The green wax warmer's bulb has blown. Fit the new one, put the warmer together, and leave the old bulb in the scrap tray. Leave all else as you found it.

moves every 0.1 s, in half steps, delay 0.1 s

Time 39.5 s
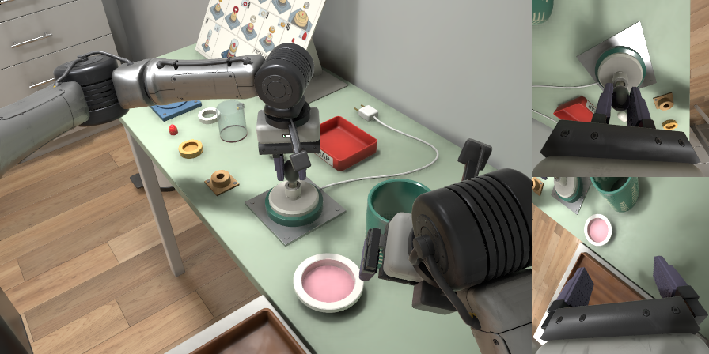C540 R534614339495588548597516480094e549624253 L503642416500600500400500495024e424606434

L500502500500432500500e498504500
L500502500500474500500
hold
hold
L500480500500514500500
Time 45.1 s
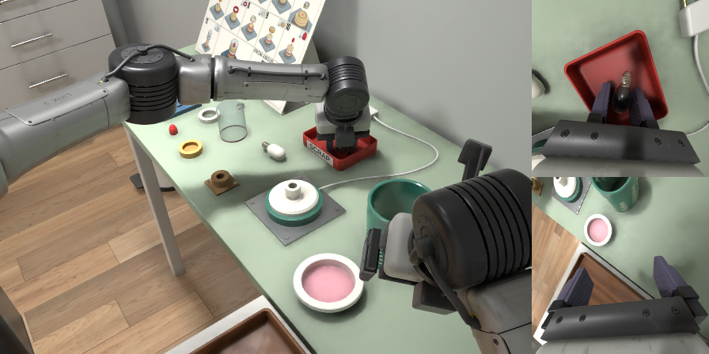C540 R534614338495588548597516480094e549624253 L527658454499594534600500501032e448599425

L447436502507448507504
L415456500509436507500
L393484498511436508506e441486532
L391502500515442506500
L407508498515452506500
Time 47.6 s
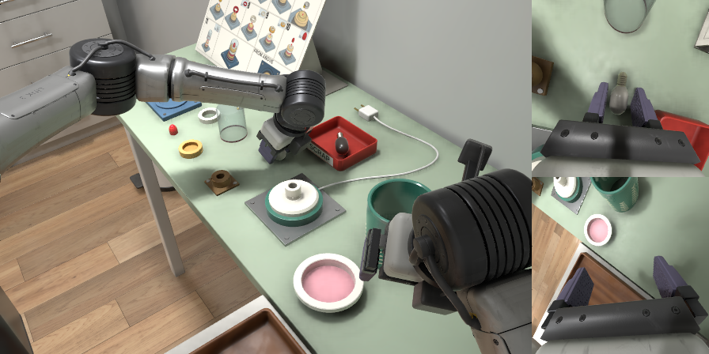C540 R534614339495588548597516480094e549624253 L494660455467586538574500567038e431600434

L500500500500500500500
L500500500
hold
hold
hold
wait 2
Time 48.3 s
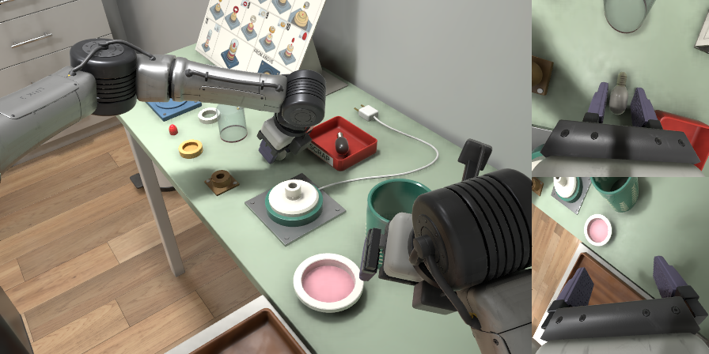C540 R534614339495588548597516480094e549624253 L494660455467586538574500567038e431600433

hold
hold
L500500500500500500493
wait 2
L500476500497498493500
L502452498494496485500
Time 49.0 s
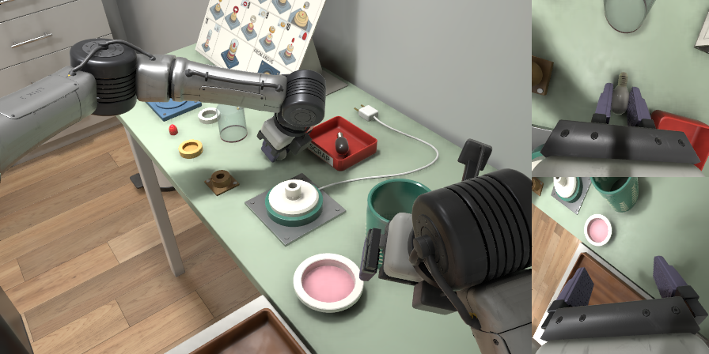C540 R534614339495588548597516480094e549624253 L494660455467587537574500567025e431600433

L506434499485492465500e448466521
L509432495475488448500
L510432487469486437500
L512440475465484434500
L514454460463484436500
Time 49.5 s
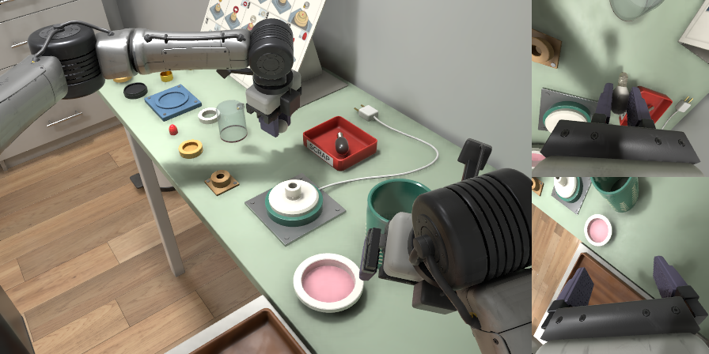C540 R534614339495588548597516480094e549624254 L496643453502598518564485575025e416594438

L516466446461484436500
L516476434459484437500
L515484425456486439500
L514490417454488441500e426520493
L513494415452488442500
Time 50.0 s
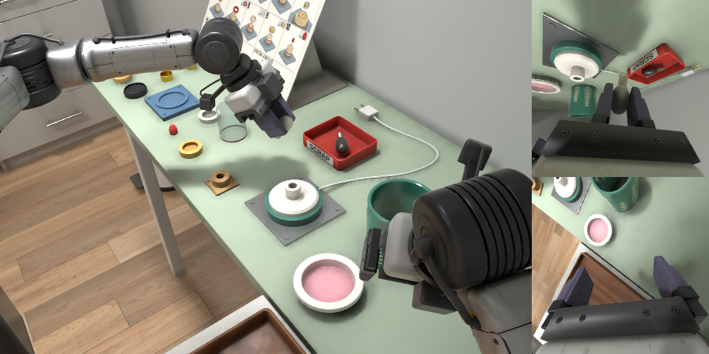C540 R534614339495588548597516480094e549624254 L500635437555583488543484589025e395599439

L512500417457492449500
L509506423464494458500
L507512438476496472500
L504514458488498486500
L501512478495500493500
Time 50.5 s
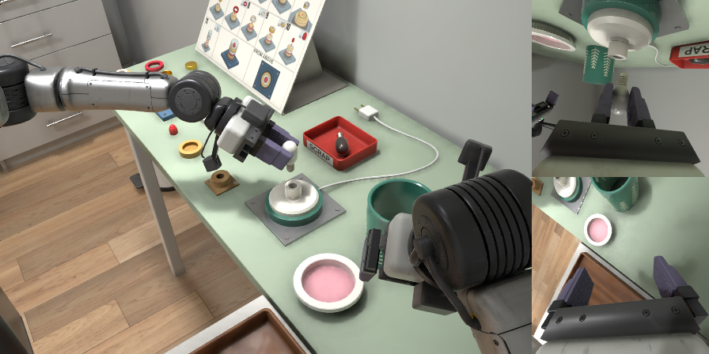C540 R534614338495588548597516480094e549624253 L503636418581552471534499594025e384605437

L502508488
L501504496
hold
hold
L500510500
L498518500
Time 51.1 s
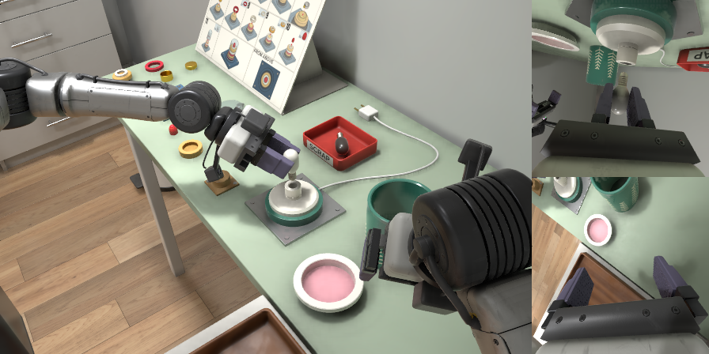C540 R534614339495588548597516480094e549624253 L503637415582550470534500594025e384606437

L498522500
L500520500500500502500
L500518500
L500514500
L500510500
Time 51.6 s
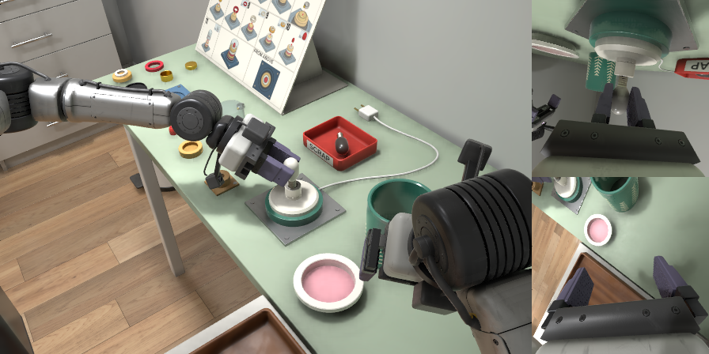C540 R534614339495588548597516480094e549624253 L503642416581550470534500594025e385608436

L500506500500500500504
hold
hold
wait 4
L498506500500500500511
hold
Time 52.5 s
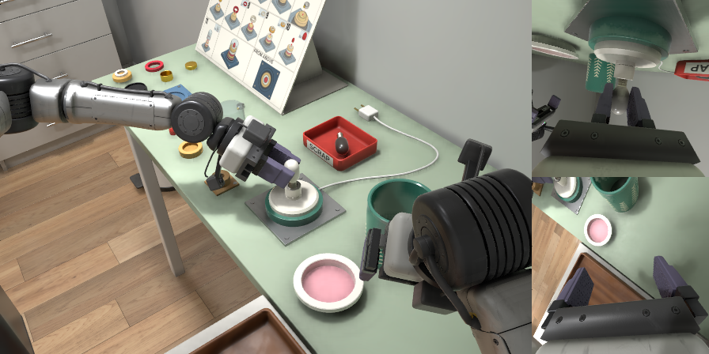C540 R534614339495588548597516480094e549624253 L503643416581550470534500594025e385608436

hold
hold
L502500500503496508500
L502502498509490524500
L502502498511480538500
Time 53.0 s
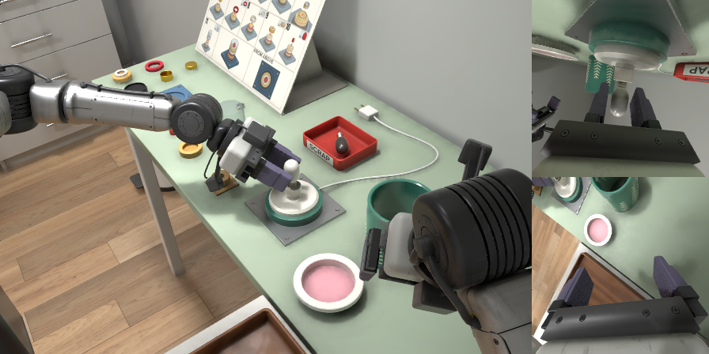C540 R534614339495588548597516480094e549624254 L503644416581552471533500594036e385608436

L502502500507462546500e540502504
L502502502505448547500
L502502502502436545500
L502500502498428540500
L500498502493422535500
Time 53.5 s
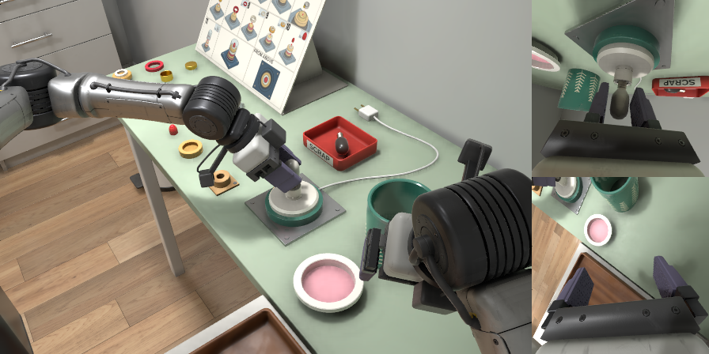C540 R534614339495588548597516480094e549624253 L503644416560580500497502600036e397608437

L498498502489422531500
L498500502486422528500
L498500500482420524497
L498500500481420517500
L498500500480418515500e546506489
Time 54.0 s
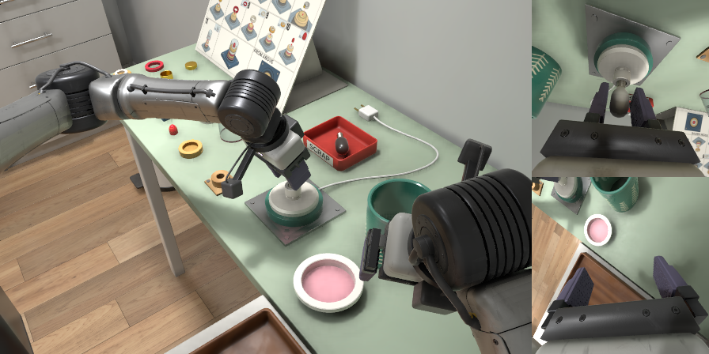C540 R534614339495588548597516480094e549624253 L503644416526594522432501573036e415610435

L498500500478418511500
L500498500479418507500
L500500500479418503500e517508492
L500500498482420499500e508490501
L498498500482420499500
